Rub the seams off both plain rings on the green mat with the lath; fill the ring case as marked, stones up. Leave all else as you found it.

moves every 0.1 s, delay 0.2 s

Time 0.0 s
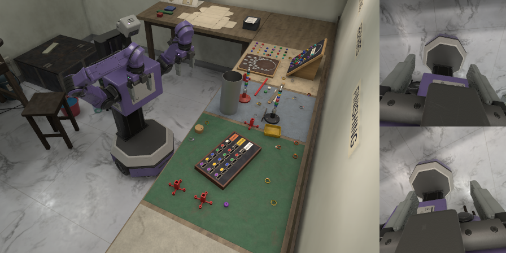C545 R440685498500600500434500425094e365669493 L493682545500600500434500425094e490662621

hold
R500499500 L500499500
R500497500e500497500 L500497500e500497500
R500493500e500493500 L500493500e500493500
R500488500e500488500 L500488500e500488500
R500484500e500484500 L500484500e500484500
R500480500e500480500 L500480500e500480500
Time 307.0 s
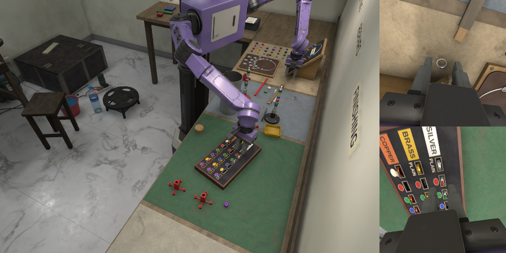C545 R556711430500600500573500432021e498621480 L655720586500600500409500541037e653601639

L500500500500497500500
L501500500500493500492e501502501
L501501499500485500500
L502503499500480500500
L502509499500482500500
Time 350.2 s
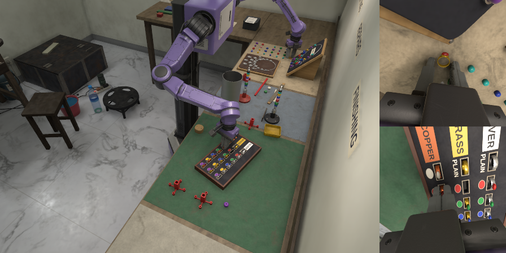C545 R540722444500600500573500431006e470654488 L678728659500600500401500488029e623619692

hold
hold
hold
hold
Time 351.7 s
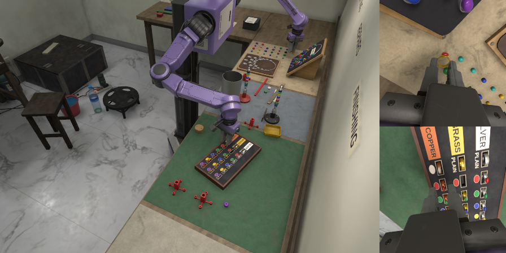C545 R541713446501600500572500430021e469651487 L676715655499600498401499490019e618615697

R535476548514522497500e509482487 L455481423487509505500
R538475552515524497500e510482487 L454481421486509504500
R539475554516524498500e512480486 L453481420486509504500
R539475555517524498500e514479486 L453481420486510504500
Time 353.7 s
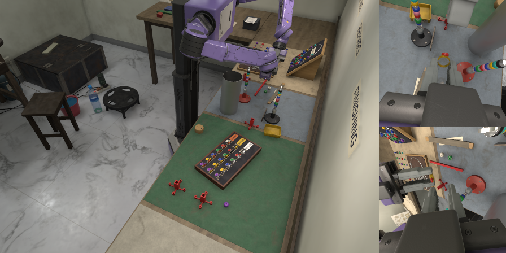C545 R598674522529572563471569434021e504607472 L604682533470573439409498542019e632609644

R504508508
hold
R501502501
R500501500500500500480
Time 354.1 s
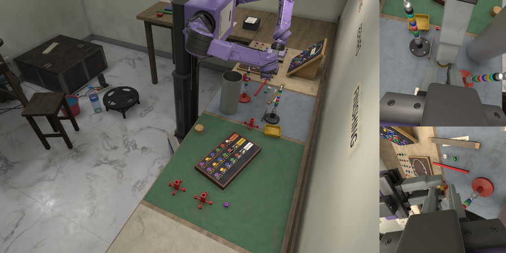C545 R600677527530571564469570436021e509606472 L602681529470571436410500543019e631610641

hold
hold
hold
hold
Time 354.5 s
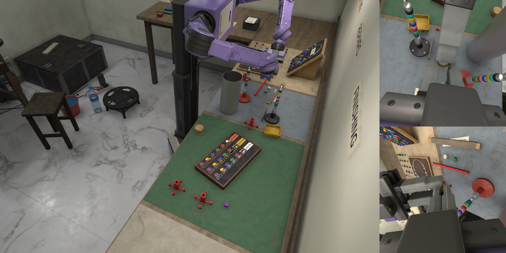C545 R601678527530571564469571436006e510606472 L602681529470571436410500543019e631610641

hold
L500500500500500500518
hold
hold
hold
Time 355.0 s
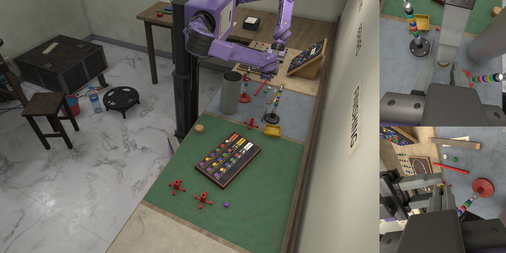C545 R600678527530571564469571436006e510606472 L602681529470571436410500543037e631610641

R499497498 L501500504
R497493495 L504500509
R494492489499499499500 L506500514
R491493484497498498500 L508501518501500499500
R486500475493494497500 L509504523503500498500
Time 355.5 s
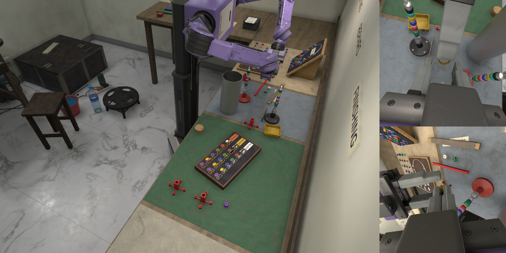C545 R600677526530571564469571436006e509606472 L602681530470571436410500543037e631610642

R479509463488489495500 L511508530507501497500
R471518450483484494500 L513511537510501495500
R465524439479480493500e465527500 L515514543512500494500e498488522
R460528432477477493500 L517516547513500494500e497487523
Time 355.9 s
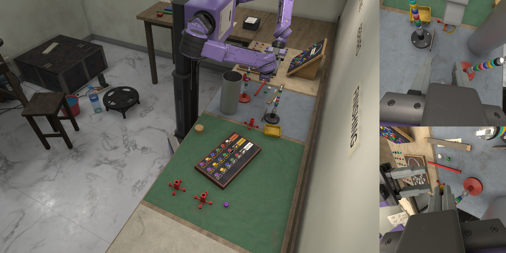C545 R596677519529574561476567430006e502608472 L605682537471573438410500543037e632608647

R458530429476475494500 L517517550514500494500e496486522
R458530428476474495500 L518516551515500494519e495486521
R458530427476473497500 L518516551515500493500
R458529427477472498500 L519516551515500493500
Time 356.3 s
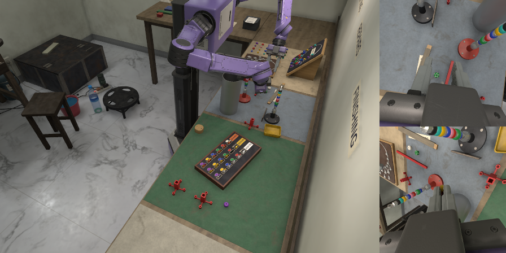C545 R584685498523585548500549413006e490618472 L610687552476583449410500543037e631604655

R457529426477472499500 L518516552515500493500
R457528426478471500500 L518516552515500493500
R456528426478471502500 L518515552515500493500e494490516
R457527428480471504500 L519515552515500493500
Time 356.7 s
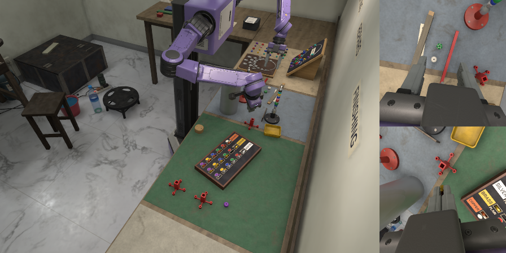C545 R570694474514594530530525408006e481631475 L617693569483592464410500543056e629600661

R459526431481472505500e494517506 L519515552515500493500
R464523440484475505500e495513505 L519516552515500494500
R472519452487480504500e496510504 L519515551515500494500
R481517468491487503500e500505501 L518513548514500494500
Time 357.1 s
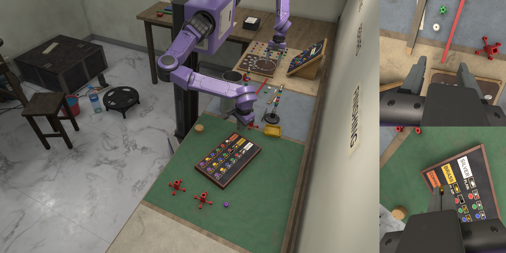C545 R556703451505599512558507419006e477637478 L623698586490597479410500543056e627596667

R490517482495493502500 L515512543513500494500
R495517492 L512509534510500495500
R499514497 L508506522
R500510498499499500500 L505503512504500498500
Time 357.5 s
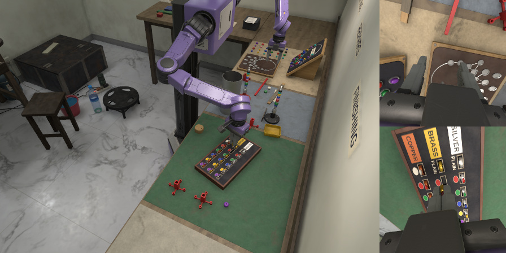C545 R548710438500600501572501431006e477640479 L629702602497600494410500543056e625595670

hold
R500502500
hold
hold
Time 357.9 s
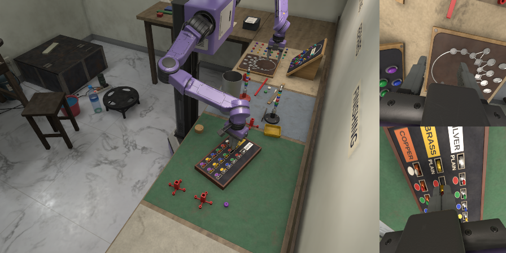C545 R548714437500600500573500432006e478639478 L631704608500600500410500543056e625593671

hold
R500501501
R500504501
R500507501501500499500
R500512500e505493496
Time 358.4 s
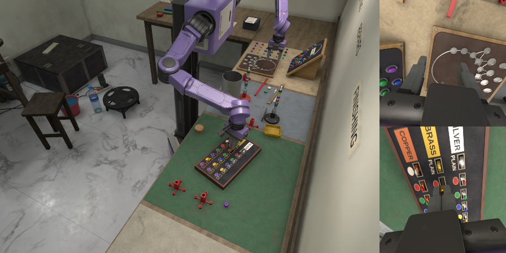C545 R548714437500600500573500432006e477639478 L631704608500600500410500543056e625593670

R500515500e507484494
R500517500e512477491
R500515500e513474491
R500511499
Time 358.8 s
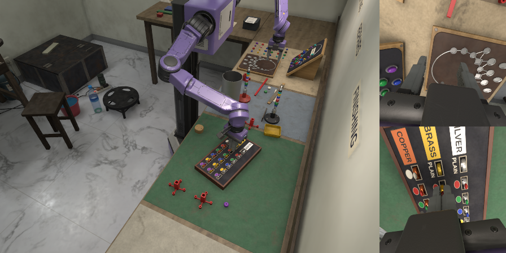C545 R548718438500600501573500432006e479637477 L631704608500600500410500543056e625593670

R500507500
hold
hold
hold
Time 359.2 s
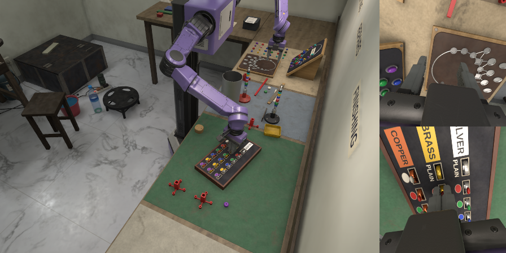C545 R548722437500600500573500432006e483629474 L631704608500600500410500543056e625593670

hold
R500501500500500500515
hold
hold
hold
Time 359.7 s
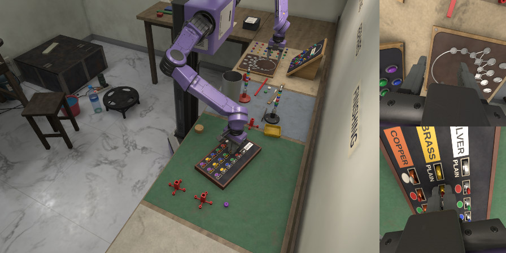C545 R548722437501600500573500432021e483628474 L631704608500600500410500543056e625593670

R500496501
R500491501e491512503
R500483500e487520507 L500500500500500500528
R498473498e485521509
